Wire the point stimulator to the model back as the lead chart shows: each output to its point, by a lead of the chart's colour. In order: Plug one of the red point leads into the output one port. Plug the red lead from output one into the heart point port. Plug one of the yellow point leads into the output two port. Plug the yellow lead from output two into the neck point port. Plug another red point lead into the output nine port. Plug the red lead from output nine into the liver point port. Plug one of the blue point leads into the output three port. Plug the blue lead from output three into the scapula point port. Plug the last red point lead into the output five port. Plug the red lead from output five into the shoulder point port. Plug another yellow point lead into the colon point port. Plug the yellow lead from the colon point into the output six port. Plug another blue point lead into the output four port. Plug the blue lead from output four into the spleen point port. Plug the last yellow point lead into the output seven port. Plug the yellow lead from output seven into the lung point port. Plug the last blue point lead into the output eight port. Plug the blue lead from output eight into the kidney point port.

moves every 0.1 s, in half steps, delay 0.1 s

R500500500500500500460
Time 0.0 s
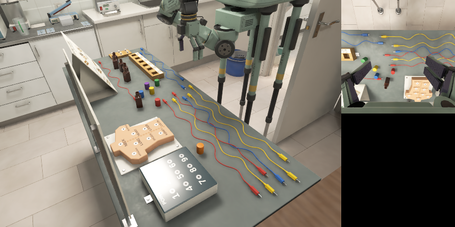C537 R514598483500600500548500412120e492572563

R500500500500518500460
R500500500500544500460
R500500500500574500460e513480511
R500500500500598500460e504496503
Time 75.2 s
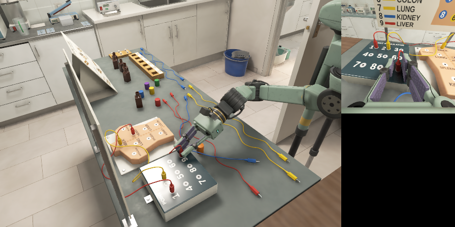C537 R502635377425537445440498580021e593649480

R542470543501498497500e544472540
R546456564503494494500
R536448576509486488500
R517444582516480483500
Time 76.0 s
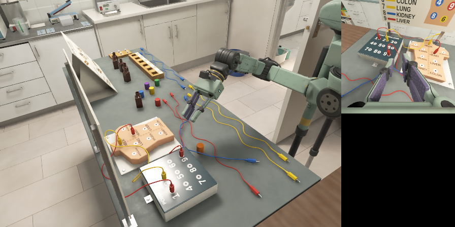C537 R510618403444556439425498567020e605627493

R482486576524472480500
R482498576525472482500
R482508571524472485500
R482514571526472486500
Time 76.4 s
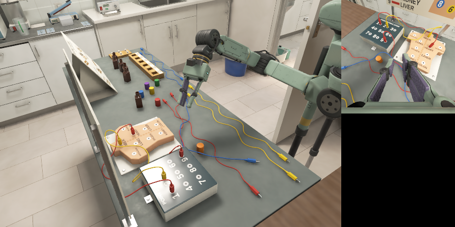C537 R506616419465572441413499550020e599618491

R483518570527472488500
R485520569527472490500
R485520569527472490500
R483522570529472491500
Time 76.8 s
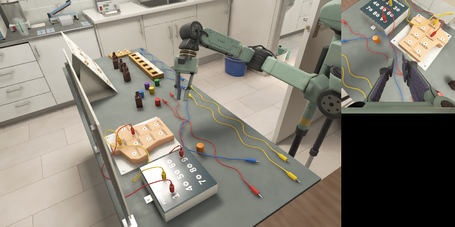C537 R503619434483584449405499531021e592610486

R484520572530472493500e470454470
R484522572529472496500e479446473
R483522575528472496500e488438473
R483522577529472498500
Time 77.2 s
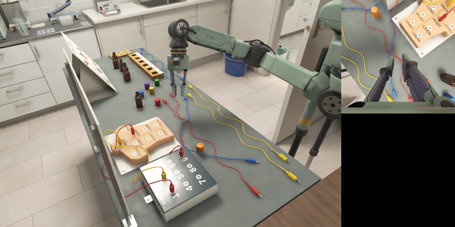C537 R500623448496593464401500511021e586601480

R484522584530472500500
R483524586530470502500
R484526588529470503500
R482528594527470504500
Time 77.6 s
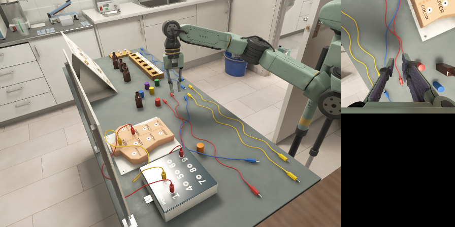C537 R497628466502598482401500490020e583595475

R482526594525472505500
R483520586522476506500
R488512563516484505500
R494508531508492502500
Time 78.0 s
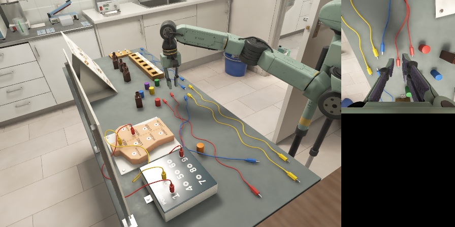C537 R494632484501600498404500471020e580594472

R496506509
R498508501
R499506503
hold
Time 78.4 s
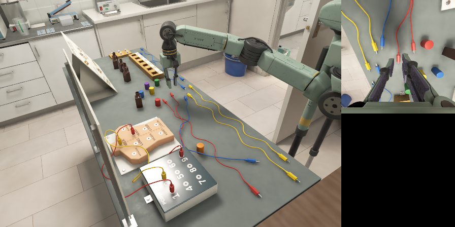C537 R493634486500600500405500469021e580595472

hold
hold
R500526500
R498552501500498500500
R497566504
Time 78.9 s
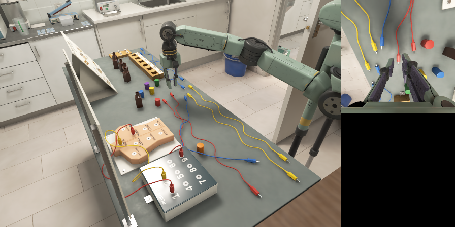C537 R493635486500600500405500469021e580596473

R498560501500498500500
R500550500
R500534500
R500518500
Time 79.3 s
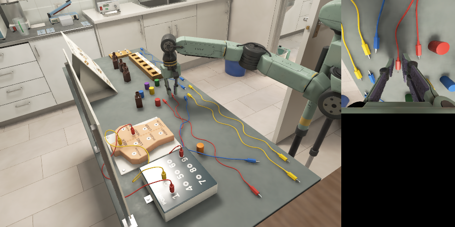C537 R493648486500600500405500468020e581602476

R500508500
hold
hold
R500502500500500500490
hold
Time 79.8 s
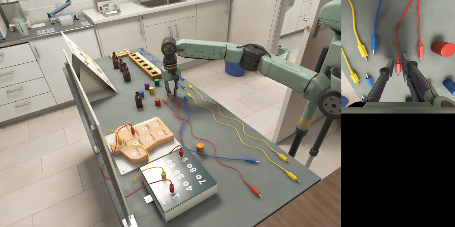C537 R493650486500600500405500468020e582603477

hold
R500502500500500500495
hold
hold
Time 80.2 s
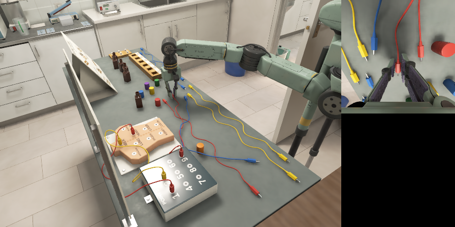C537 R493650486500600500405500468013e582603477

R501486497500502500500
R504460491499504498500
R512430480495510498500
R520408466490520499500
R525406457485526497500
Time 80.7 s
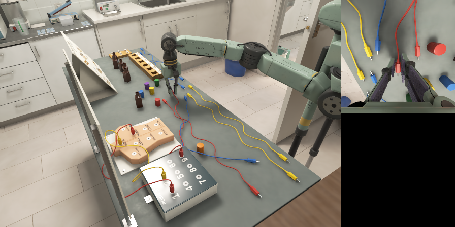C537 R494643484501600498404500471013e582599476

R526406447482530496500
R524416439480530497500
R522430431478530498500
R517450423477530499500
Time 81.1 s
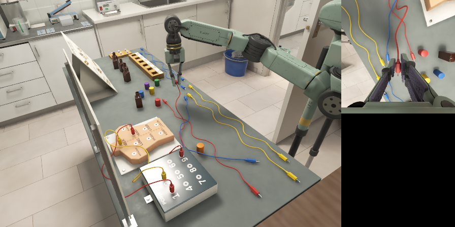C537 R499624474500599487400499491013e584592476

R513466418475532500500
R506480419473530501500
R501488422472528504500
R491494421472530506500
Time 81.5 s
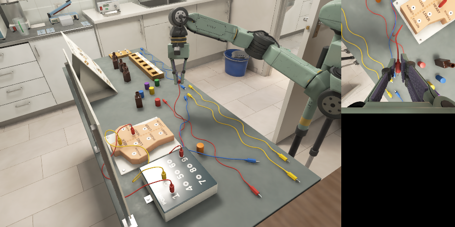C537 R502615458496596471401499513013e588591479

R480494425472530506500
R468494433473528508500
R460494438472526511500
R454494443473526512500
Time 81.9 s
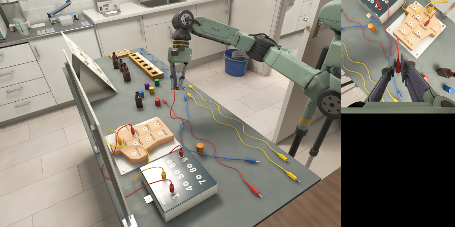C537 R498614443484588456406499533013e590596482

R447496449471526513500
R441496454472526515500
R440496460473526517500
R439496462474526519500
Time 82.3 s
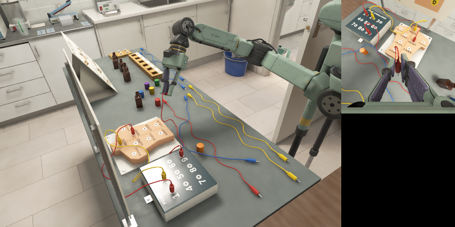C537 R488613432468577445413499550013e589602483

R439496462475526520500
R441502462477524521500e500532504
R440510460476524522500
R445524466478524523500
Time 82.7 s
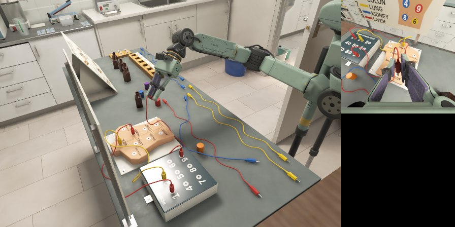C537 R476612424448561440424499565013e588608483

R451542467478524523500
R462560475479522525500
R475576484483520523500
R489574492488514516500
